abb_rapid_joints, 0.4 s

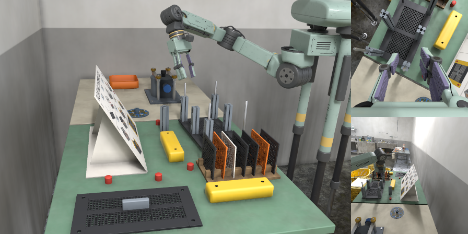R joints 52 106 -73 88 -47 104 -80, 678 31 235, -27 34 -90, 79 61 -1, 45. Torso joints 597. Base. Camera 773 1360 549, -4 -93 -35, -100 3 2
MoveAbsJ [52.2,105.7,-73.0,88.0,-47.3,104.0,-79.5], vmax, fine, tool0;
g_MoveTo 45.4;
Set_torso [596.7];
Set_base [0.0,0.0,0.0];

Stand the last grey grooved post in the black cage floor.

MoveAbsJ [42.5,110.4,-77.4,83.4,-59.3,103.8,-88.0], vmax, fine, tool0;
